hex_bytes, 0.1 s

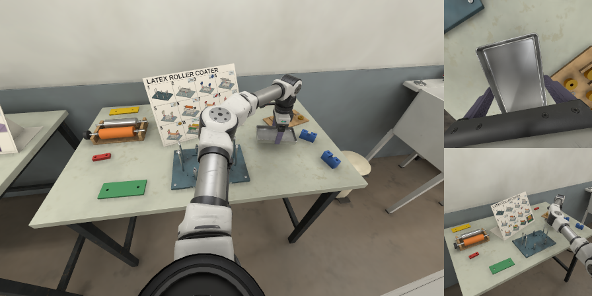R 242 515 606, 0 100 1, 9 -1 100, 100. Base. Head -15 45. Camera 579, 0 71 71, 100 0 0

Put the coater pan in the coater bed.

86B7C06F480080080025B800800800800800
